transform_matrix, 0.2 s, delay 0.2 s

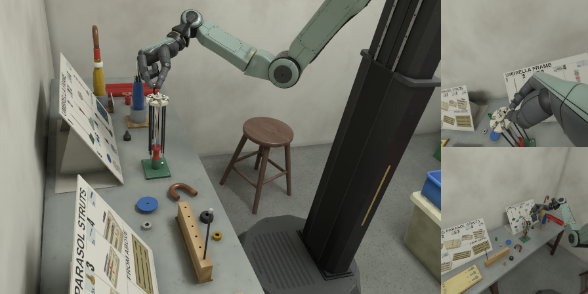R 623 -114 285, 7 80 -59, 99 -11 -3, 0, tips 20 44 148, 22 67 150, 8 54 76, -13 51 67. Base. Camera 759 895 757, -29 -78 -55, -96 27 12
matrix: 0.092 0.993 0.074 0.623 0.585 -0.114 0.803 -0.114 0.806 -0.031 -0.591 0.285; gripper: 0.000; thumb: 0.020 0.044 0.148; index: 0.022 0.067 0.150; middle: 0.008 0.054 0.076; ring: -0.013 0.051 0.067
base: 0.000 0.000 0.000

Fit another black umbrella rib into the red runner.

matrix: 0.093 0.993 0.075 0.623 0.585 -0.115 0.803 -0.110 0.806 -0.031 -0.592 0.284; thumb: 0.021 0.054 0.146; index: 0.024 0.057 0.146; ring: -0.013 0.051 0.068
